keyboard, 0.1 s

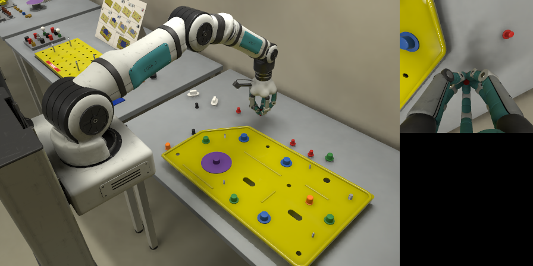R 193 841 1136, 0 100 0, 84 0 54, 8, tips 0 -12 146, 11 -4 146, 7 10 146, -7 10 146, -11 -4 146. Base. Camera 885, -4 64 77, 100 6 0

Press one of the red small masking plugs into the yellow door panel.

> a17 r8 s9 q1 x8
